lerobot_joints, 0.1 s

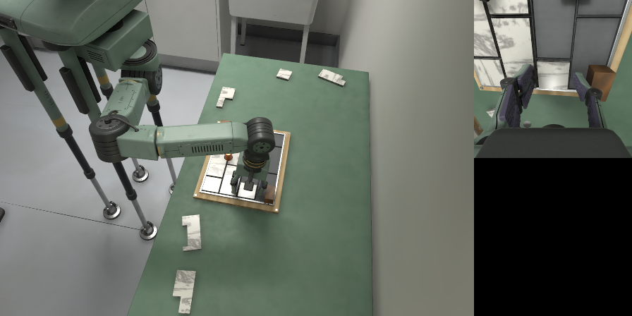R joints 69 107 -86 98 -71 96 106, 687 -164 40, -9 -2 -100, 96 25 -9, 64. Torso joints 592. Base. Camera 901 -680 942, -26 54 -80, 90 44 0
{"j1.pos": 69.2, "j2.pos": 106.7, "j3.pos": -86.1, "j4.pos": 98.5, "j5.pos": -71.4, "j6.pos": 96.5, "j7.pos": 105.8, "grip.pos": 54, "t1.pos": 592.4, "forward.pos": 0.0, "left.pos": 0.0, "turn_left.pos": 0.0}

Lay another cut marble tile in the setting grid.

{"j1.pos": 69.3, "j2.pos": 107.4, "j3.pos": -85.5, "j4.pos": 98.0, "j5.pos": -70.7, "j6.pos": 97.1, "j7.pos": 105.5, "grip.pos": 54, "t1.pos": 592.5, "forward.pos": -0.1, "left.pos": 0.0, "turn_left.pos": 0.0}
